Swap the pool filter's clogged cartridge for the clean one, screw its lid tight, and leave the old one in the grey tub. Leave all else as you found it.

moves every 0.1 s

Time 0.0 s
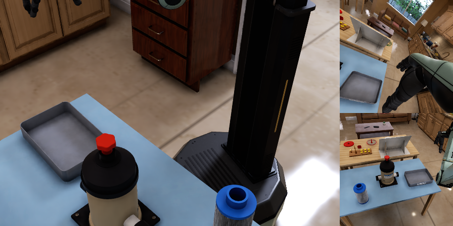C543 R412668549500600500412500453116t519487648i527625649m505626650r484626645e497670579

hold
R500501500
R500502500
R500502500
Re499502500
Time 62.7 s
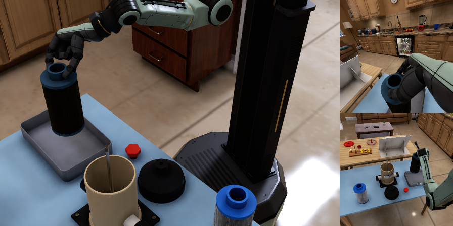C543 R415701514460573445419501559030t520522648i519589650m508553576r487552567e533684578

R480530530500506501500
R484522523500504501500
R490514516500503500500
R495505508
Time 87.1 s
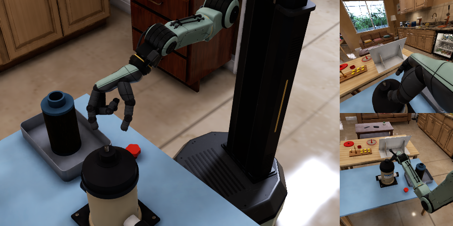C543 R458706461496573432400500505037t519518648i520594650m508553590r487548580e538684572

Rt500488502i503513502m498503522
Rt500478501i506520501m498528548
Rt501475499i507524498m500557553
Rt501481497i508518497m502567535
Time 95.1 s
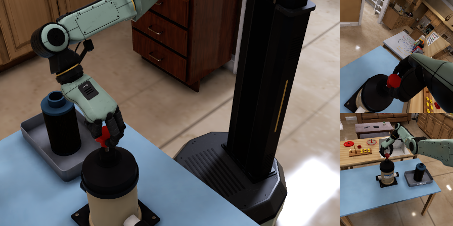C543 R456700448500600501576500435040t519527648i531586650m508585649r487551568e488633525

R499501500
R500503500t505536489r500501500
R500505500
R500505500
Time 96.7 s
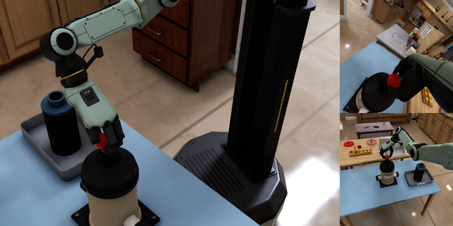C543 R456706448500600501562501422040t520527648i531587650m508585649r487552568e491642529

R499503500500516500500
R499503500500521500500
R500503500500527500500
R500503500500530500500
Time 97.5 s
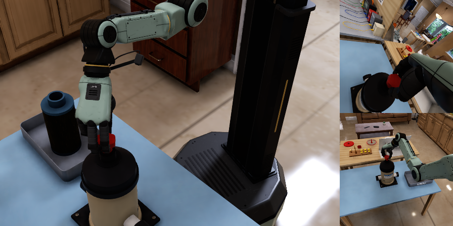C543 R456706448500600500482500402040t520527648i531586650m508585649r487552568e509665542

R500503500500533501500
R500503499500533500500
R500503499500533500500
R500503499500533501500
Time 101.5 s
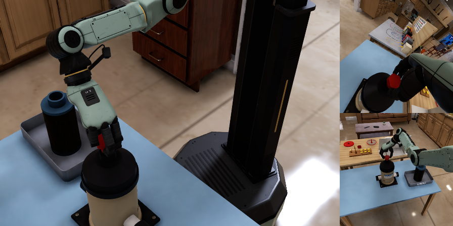C543 R456706447500600500555500417045t520523649i531588650m508586650r487549580e495648532

R500499500500502500500t500505500i499498500m500499500
R501499501500516500500t501520496i499491498m499493498r500500497
R500500501500526500500t503534490i498485496m499487495r500500496
R501500501500531500500t505538488i498482495m499484494
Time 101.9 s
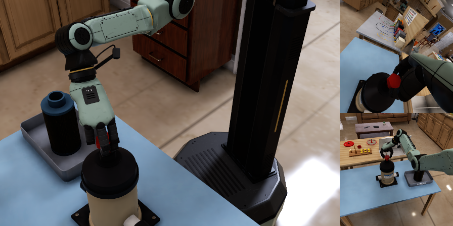C543 R456706448500600500531500405041t518526648i531587650m508585649r487549576e499654536

R501500500500533500500t505538488i498480495m499482494r500500497
R501500499500534500500i498479495r500500497
R501500499500535501500r500500497
R501500499500534501500t506536489i497481496m500485495r500501497
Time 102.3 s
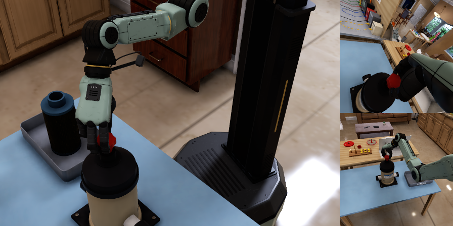C543 R456706448500600500480500402040t518526649i531586650m507584649r487549573e510665543

R501500499500534500500t505533490i497483496m500486495r500501497
R501500499500534500500t505530492i498485496m500488496r500501497
R501500498500533501500t505527493i499486497m500489497r500501497
R501500498500532501500t505525494i499487497m500490497r500501497
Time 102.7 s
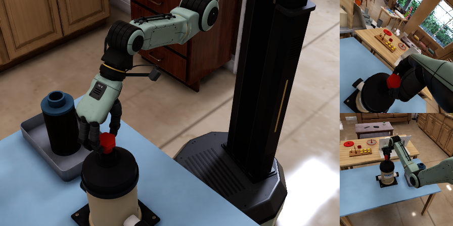C543 R456706448501600500434500424040t518526649i531586650m508584649r487550569e518669544

R501500498500533501500t505524494i498488497m500491497r500501498
R501500498501533501500t505523494r500501499
R500500497501534501500
R500500497500535500500t505527493i498486497m500489497
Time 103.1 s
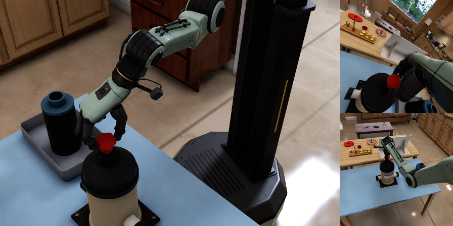C543 R456706448501600500406501466041t518525648i530585650m508584649r487551568e522667538

R500499497500536500500t506535490i498483496m500487496
R500500497501536501500t507539488i498481495m500485495
R500500497501535501500
R500500497500535500500t506535490i498483496m500487495
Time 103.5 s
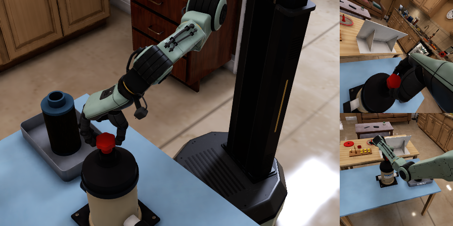C543 R457706448500600500402500520040t518525648i531585650m508583649r487552568e522659526

R499500497500533500500t503516497i499492498m500494498
R499500497501528500500t500499500i499500500m500499500
R499499497501519501500t501499500i500501500m500501500
Ri500501500
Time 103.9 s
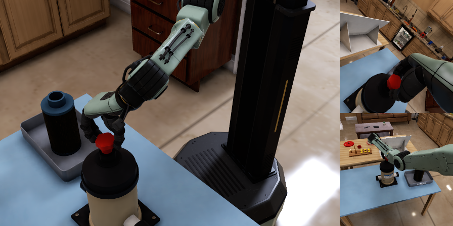C543 R456706448500600500415500553045t516523649i530586650m508585650r487552568e518646515

R500500499500502500500t502500500i500501500
Rt501499500i500502500m500501500
Rt501496500i500504500m500503500
Ri500503500
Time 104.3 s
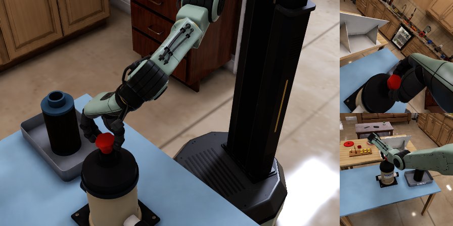C543 R456706448500600500415500553049t517521649i530589650m508588650r487552568e518645514

R500500499t501498500
R500499500500493500500t501501500m500502500r500498505
R500499500500483500500r500497508
R500499501500477500500t501502500r500497508
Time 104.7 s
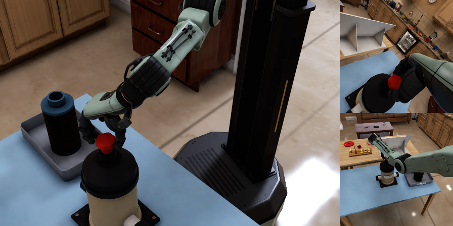C543 R456706447500600500408500538051t518521649i530590650m508590650r487549574e519649517

R500499501500472500500r500499507
R500500501500466500500
R500501501499464500500
R499501501499464500500r500500501
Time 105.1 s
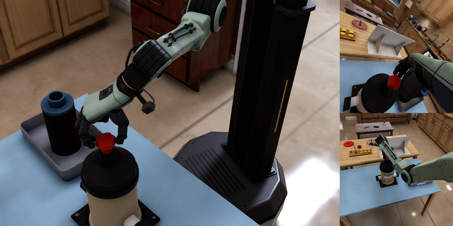C543 R456706448500600501401500487050t519521649i530590650m508590650r487548579e522662530

R500500500500465500500r500500501
R500500500500466500500
R500500500499467499500
R499501501499467499500
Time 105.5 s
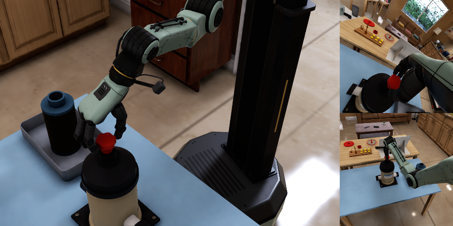C543 R456706448500600501421500439050t519521649i530590650m508590650r487548580e521668540

R499501501499467499500
R499500500499467499500
R499499500499468499500
R499500500500468499500
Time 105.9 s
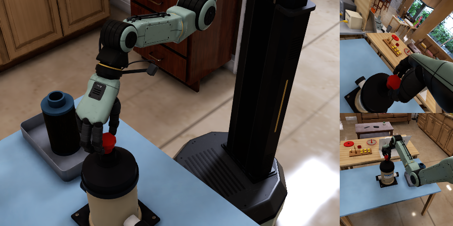C543 R456706448499600501460500408050t519521649i530590650m508590650r487548580e516668544

R500501500500467499500
R500500500499467499500
R500500500500466498500
R499500500500465498500
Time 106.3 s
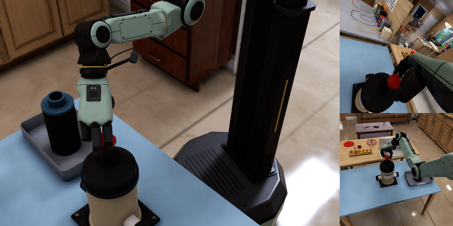C543 R456706448499600500511501401050t519521649i530590650m508590650r487548580e507663541

R499500500500465499500t501501500i500499500m500499500
R500500500500468499500t501505500i500496500m500496500
R501499500500472499500i500495500m500495500
R500499501500482499500t500499500i500495500m500495500
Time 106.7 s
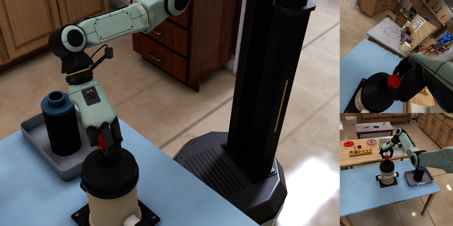C543 R456706448499600500554500416045t520523649i530587650m508586650r487548580e496650533

Rt499500500i501500500m500499500
R500499500501509499500t500512498i500495499m500496499r500500499
R500499501501521500500t502527494i499488497m500490496r500500496
R500500501500528500500t504538488i498481495m500483494
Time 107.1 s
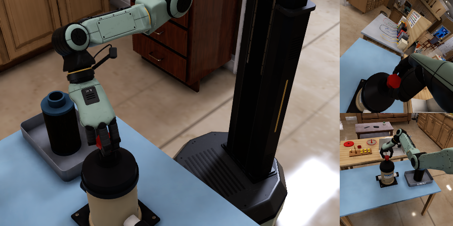C543 R456706448500600501538501407041t518526648i531587650m508585649r487548577e498652535

R501500500499532500500r500500496
R501499500500535500500t505537489i497480495m499483494r500500497
R501499499500535500500r500500497
R501500499500534501500r500501497
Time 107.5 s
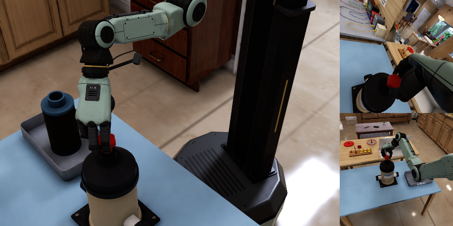C543 R456706448501600500486501401040t518526648i531586650m507584649r487548573e508664542

R501500499500534501500t505535489i498481495r500501497
R501500499500534501500t505533490i498482496m500486495r500501497
R501500498500533501500t505531491i498483496r500501497
R501500498500532501500t505530492m500487496r500501497
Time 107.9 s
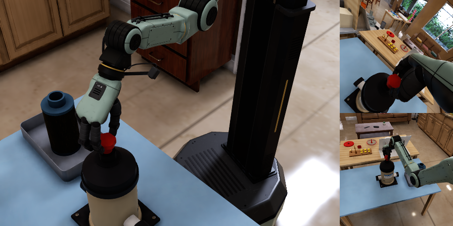C543 R456706448501600500439501421040t518526648i531586650m507584649r487550569e517669544

R500500498500532501500t505529492i498484496r500501498
R500500498500533501500i498485496m500488496r500502498
R500500498500534501500t505528493i498485497
R500500498500534501500t505527493m500489496
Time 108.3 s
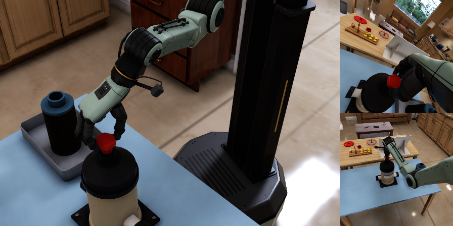C543 R456706448501600500408500460040t518526648i531586650m507584649r487552567e522668539

R500500497501535501500
R500500497501536500500i498486497
R500500497501536500500t505526494
R499500497501535501500
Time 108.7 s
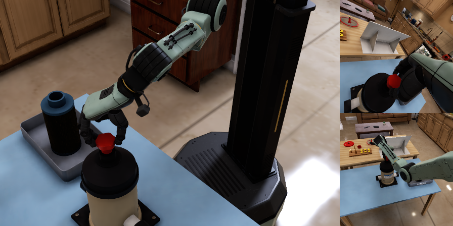C543 R457706448501600500401501514040t518525648i530586650m507584649r487552567e522660528

R499500497501533501500t504518496i499491498m500493498
R499500497501530500500t501504500i500498500m500498500
R499500498501524500500t501500500i500501500m500501500
R499500498500514500500t501500500i500501500
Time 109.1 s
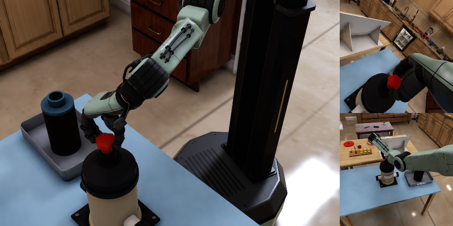C543 R456706448500600500415500552044t516523649i530586650m507585650r487552567e519647516

R500499498500502500500t502500500i500501500m500501500
R500499499501488500500t502500500i500502500
R500500500501478500500t502497500i500504500m500503500
R500500501500473500500m501504500r500498505
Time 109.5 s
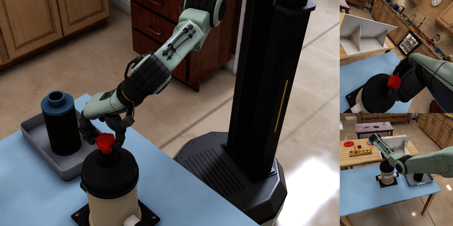C543 R456706447500600501405500533048t518522649i530590650m507588650r487552567e520651519

R500500501500468500500t501498500m501505500r500497508
R500501501500464500500t501500500m501502500r500497509
R500501501499464500500r500499506
R500500501499465500500r500499505
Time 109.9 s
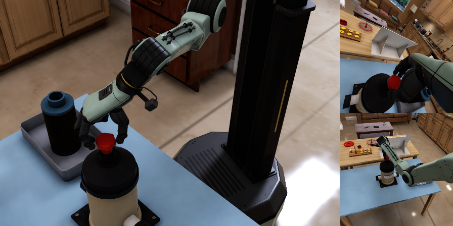C543 R456706448500600501402500479051t519521649i530591650m508591650r487549577e522664532

R500500500500466500500
R500501500500466499500t500501500
R499501500499467499500
R499500500499468499500
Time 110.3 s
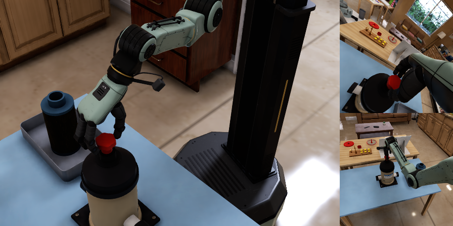C543 R456706448499600501425500433051t519521649i530591650m508591650r487548579e521669541

R500501500499468499500
R500501500499468499500
R499500500500468499500
R499500500500468499500
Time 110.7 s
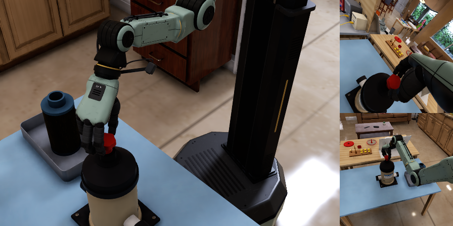C543 R456706448499600501466500406051t519521649i530591650m508591650r487548579e515668544

R500501500500467499500
R500500500500467498500
R500500500500466498500
R499500500500465499500
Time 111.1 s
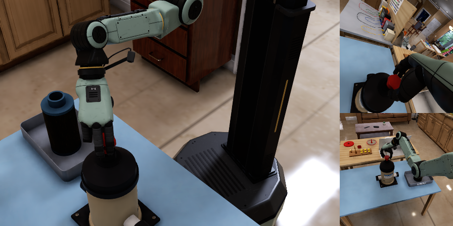C543 R456706448499600500518501402051t519522649i530591650m508591650r487548579e505661540

R499500500500466499500t500503500i500497500m500497500
R500499500500470498500t500505500i500494500m500495500
R501499500500477498500m500495500
R500499500500488499500t500499500i500498500m500495500
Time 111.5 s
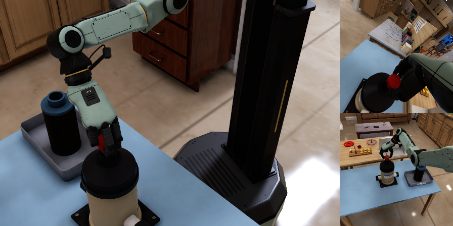C543 R456706447500600500555500417044t520523649i530587650m508586650r487548579e495649533

R500499501501501500500t500510498i500495499m500496499
R500499501501515500500t501525494i499488497m500490496r500500497
R500500500500524500500t503538489i498481495m500484494r500500496
R500499500499530500500t504537488i498481495
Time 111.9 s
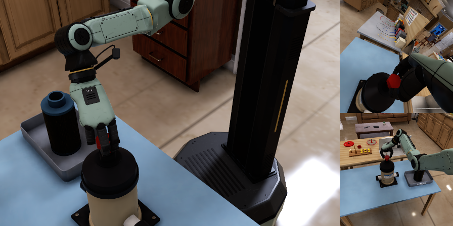C543 R456706448500600501532501405040t518526648i531586650m508584649r487548576e499654536

R501499500500533500500t505538488i498480495m499483494r500500497
R501499499500534500500r500500497
R501499499500534501500r500500497
R501499499500534501500t506535489i497482495m500485495r500501497
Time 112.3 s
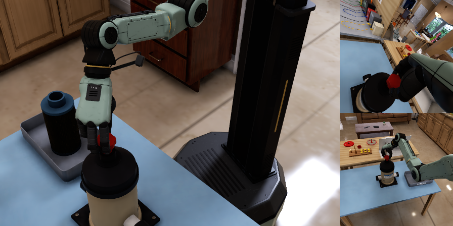C543 R456706448500600501481501402040t518526648i532585650m507584649r487548573e510665542

R501500499499533501500t505532491i497483496m500487496r500501497
R500499499499533501500t505529492i497484496m500488496r500501497
R500499498500533500500t505527493i498485496m500489496r500501497
R500500498500532501500t505526494i498486497
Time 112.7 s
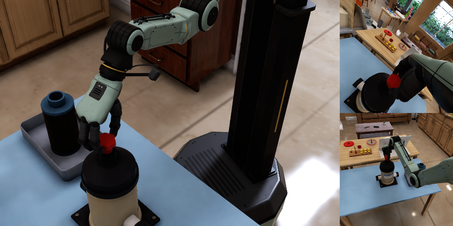C543 R456706448501600500435501424040t518526648i531586650m508584649r487550569e518669544

R501500498500532501500t505525494m500490497r500501498
R501499498500533501500r500502499
R500500498501534501500
R500500497501535501500t505528493i498485496m500489496
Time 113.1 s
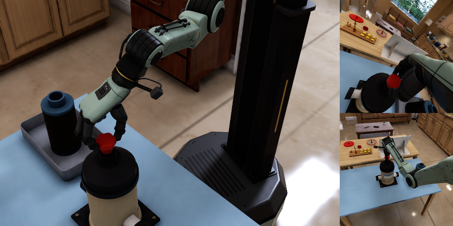C543 R456706448501600500406501465040t519525649i531585650m508584649r487552567e522668538

R500500497501536501500
R500500497500536500500t506530492i498485496m500488496
R499499497500535500500
R499499497501534501500t506529492m500489496
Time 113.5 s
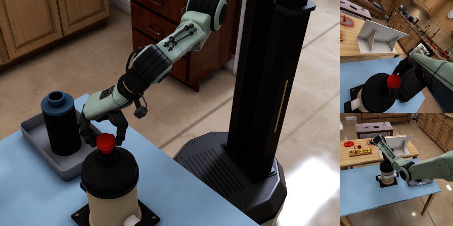C543 R457706448501600499402501519040t518526648i531585650m508584649r487552568e522659527

R499499497501532501500t503514498i499493499m500495499
R499500497501529500500t501500500i500501500m500499500
R499499498501520500500t501499500m500501500
R499499498501509500500i500501500
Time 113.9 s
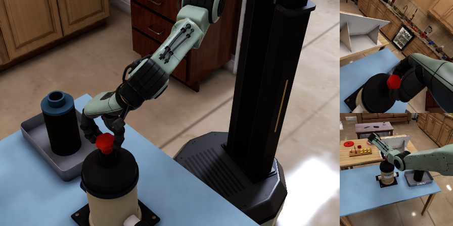C543 R456706448500600500415500553044t516523649i531586650m507586650r487552568e518646515

Rt502500500i500501500m500501500
Rt501500500i500502500m500501500
Rt501497500i500504500m500504500
R500500500t501496500m500504499
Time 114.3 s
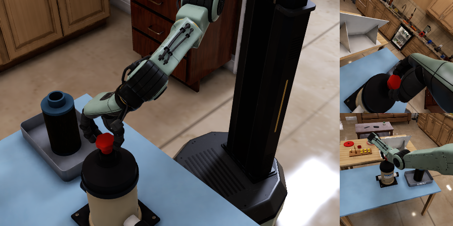C543 R456706448500600500416500553049t518521649i531589650m507589650r487552568e518644514

hold
R500500500500493500500t501500500r500498505
R500500501500483500500m501500501r500499506
R501500502500477500500t501502500r500499506
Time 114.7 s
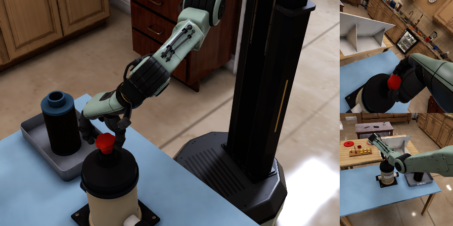C543 R456706448500600501408500538052t519520649i531591650m508591650r487550572e519649517

R500500501500471500500r500499506
R500501500500466500500r500499505
R500501500499464500500r500498505
R499500501499465500500r500499503
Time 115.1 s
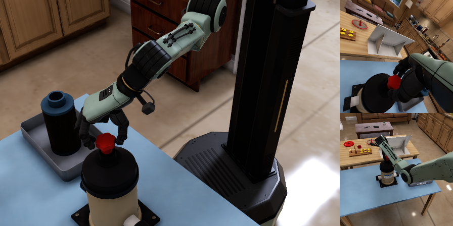C543 R456706447500600501401500487051t519521649i531591650m508590650r487549579e522662530

R500500501499465500500
R500500500499466500500
R500501500500467500500
R499501500500468499500
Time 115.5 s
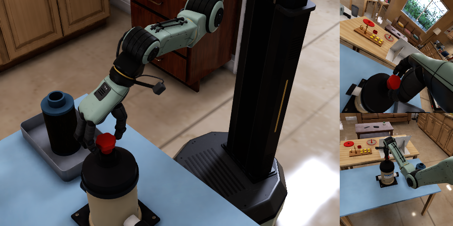C543 R456706448499600501420500440051t519521649i531591650m508590650r487548580e521668540

R499501500499468499500
R499500500499468499500
R500500501499468499500
R500500500500468499500
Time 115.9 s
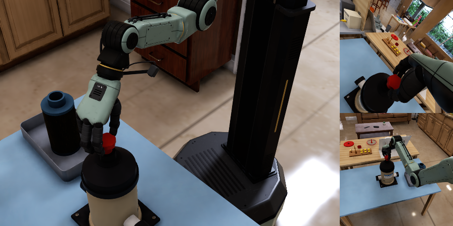C543 R456706448499600501459500409051t519521649i531591650m508590650r487548580e516669544

R500500500500467499500
R499500500500467498500
R499500500500466498500
R499500500500465498500
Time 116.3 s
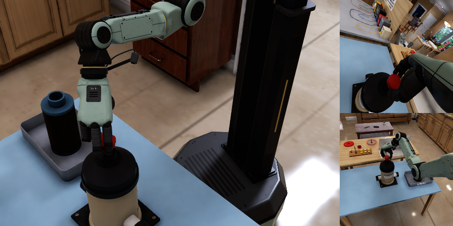C543 R456706448499600501510501400051t519521649i531591650m508590650r487548580e507663541

R500500500500465499500t500501500i500499500m500499500
R500499500500467499500t500504500i500495500m500495500
R500499500500471498500t500505500m500494500
R500499500500482499500t500505500i500495500m500494500
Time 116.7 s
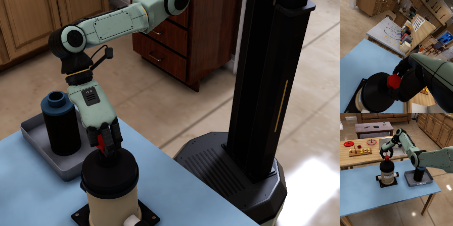C543 R456706448500600500553500415044t520524649i531587650m508586650r487548580e496650533

R500499500500493499500t500502500i500498500m500499500
R500499501500507499500t501517497i499491498m500493497r500500498
R500500501500520500500t502531492i498485496m499487495r500500496
R501500501500527500500t504537488i498481495m499483493
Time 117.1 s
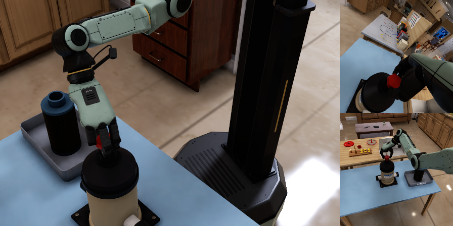C543 R456706448500600500538500408041t518526648i531586650m508585650r487548577e498652535

R501499500500531500500r500500496
R500499499500534500500t506537488i497479495m500481494r500500497
R501499499500534501500r500500497
R501499499500534501500t505535489i497480495m499483494r500501497
